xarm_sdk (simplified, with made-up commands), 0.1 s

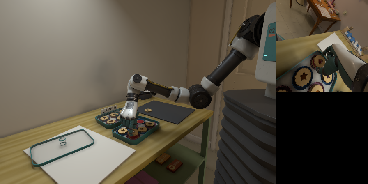R 507 -196 46, 0 0 -100, 24 97 0, 29, tips 15 17 124, 16 77 125, 6 44 66, -10 42 59, -22 40 53. Base. Camera 453 455 411, 4 -97 -26, -100 -3 -3
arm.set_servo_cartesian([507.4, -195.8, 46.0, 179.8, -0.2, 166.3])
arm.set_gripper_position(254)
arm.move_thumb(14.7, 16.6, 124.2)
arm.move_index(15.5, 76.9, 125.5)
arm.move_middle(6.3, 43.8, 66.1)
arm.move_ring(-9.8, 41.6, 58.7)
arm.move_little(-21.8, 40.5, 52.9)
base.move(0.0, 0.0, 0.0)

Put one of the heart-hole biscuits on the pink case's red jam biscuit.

arm.set_servo_cartesian([507.7, -195.1, 37.3, 180.2, 0.1, 165.7])
arm.set_gripper_position(124)
arm.move_thumb(15.4, 22.9, 123.4)
arm.move_index(15.5, 70.7, 124.2)
arm.move_middle(6.3, 43.8, 66.0)
arm.move_ring(-10.0, 41.1, 59.4)
arm.move_little(-21.6, 40.5, 52.7)
base.move(0.1, 0.0, 0.0)
